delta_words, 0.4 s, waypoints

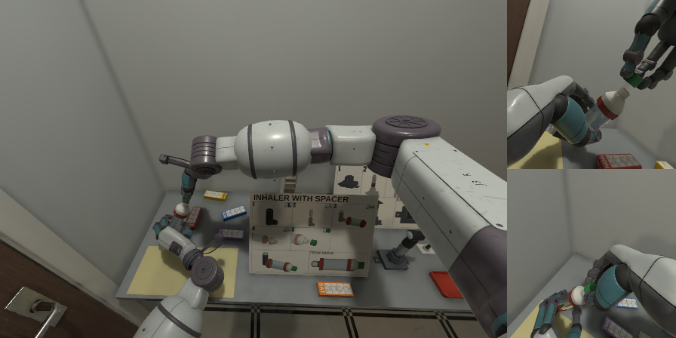R -235 510 464, -35 91 -22, -16 17 97, 18, tips 22 38 153, 34 74 154, 8 78 154. L -294 629 426, -32 45 83, 85 52 5, 40, tips 22 -25 153, 34 -85 155, 10 -85 155. Base. Camera 738, 0 65 76, 100 0 0

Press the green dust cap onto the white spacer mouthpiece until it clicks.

R left 6 down 10 near 1 tipnear 1 ccw 1 close 15t502525492i498488496m500487495 L up 1 close 15t504461488i498519494m498519492 B500500500
